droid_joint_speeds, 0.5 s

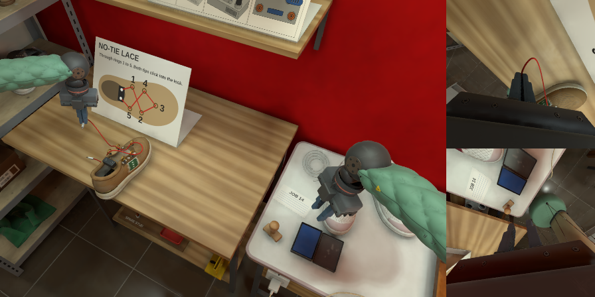R joints 107 81 -114 122 -77 78 102, 570 -431 196, -11 24 -96, -90 -44 0, 24. L joints 91 54 -105 96 91 -89 64, 773 383 123, -19 12 -97, 36 -91 -19, 3. Torso joints 665. Base. Camera 152 -287 928, 60 16 -79, 24 -97 -1

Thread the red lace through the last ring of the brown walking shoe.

[0.00, 0.00, 0.00, 0.00, 0.00, 0.00, 0.00, 0.78, 0.05, -0.24, 0.00, 0.04, 0.24, -0.26, 1.47, 0.96, 0.002, 0.000, 0.000, 0.000]
